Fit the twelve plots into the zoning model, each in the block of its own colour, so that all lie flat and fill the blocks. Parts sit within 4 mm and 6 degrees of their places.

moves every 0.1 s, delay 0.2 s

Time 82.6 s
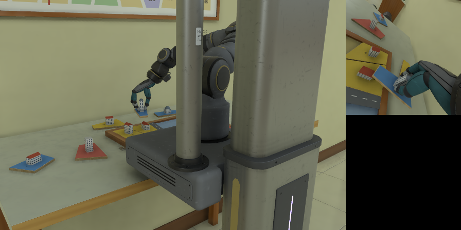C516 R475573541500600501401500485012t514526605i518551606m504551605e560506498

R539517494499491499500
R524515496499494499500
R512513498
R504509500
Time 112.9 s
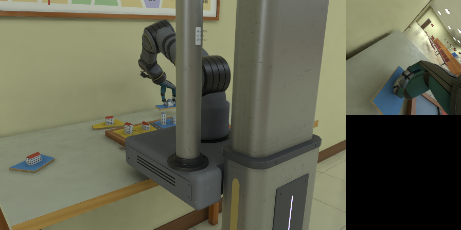C516 R497578587500600501588500547023t513522605i517557605m503557605e490499499

R536488443e512454463
R536491444
R535495445
R533504450
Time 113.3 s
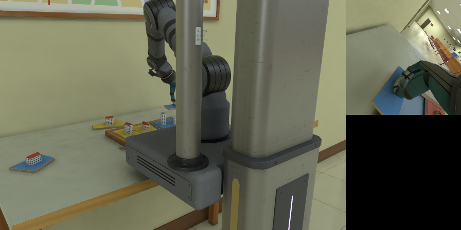C516 R509574569500600501588500547023t513522605i517557605m503557605e493483487

R529512455
R524517464
R519517471
R512515482
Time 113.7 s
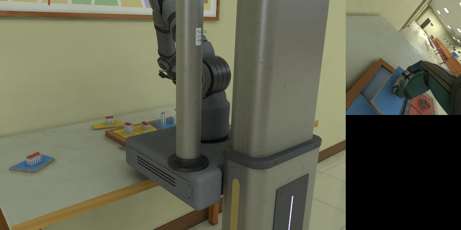C516 R519576552500600501588500547023t513522605i517557605m503557605e495476478

R506513491
R502508498
hold
hold
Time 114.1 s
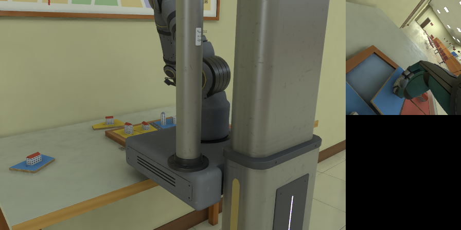C516 R523581546500600501588500547023t513522605i517557605m503557605e494477478

hold
R500502502500499500500
R500505503500498500500
R500508503
R500509502
